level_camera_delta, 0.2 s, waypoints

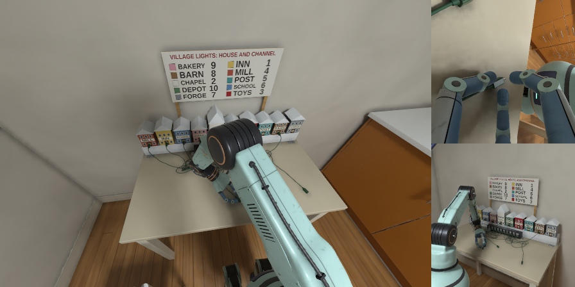R 107 674 305, 73 58 -37, -7 -47 -88, 23, tips 0 -20 147, 17 10 147, -17 9 147. Base. Camera 1503, 0 71 70, 100 0 0

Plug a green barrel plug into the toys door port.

R503510500500500500501t500501500i500500500 B500500500
